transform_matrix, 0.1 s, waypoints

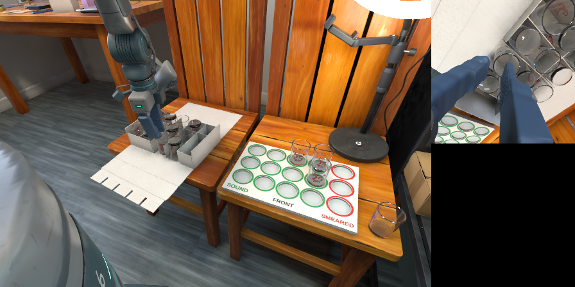R 320 458 521, 5 8 -100, 54 84 9, 22. Base. Camera 249 -139 901, 31 72 -62, 90 -44 -7
matrix: -0.843 0.536 0.051 0.320 0.539 0.839 0.078 0.458 -0.001 0.093 -0.996 0.521; gripper: 0.022
base: 0.000 0.000 0.000

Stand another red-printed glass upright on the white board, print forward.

matrix: -0.843 0.535 0.050 0.321 0.537 0.840 0.077 0.457 -0.001 0.092 -0.996 0.499
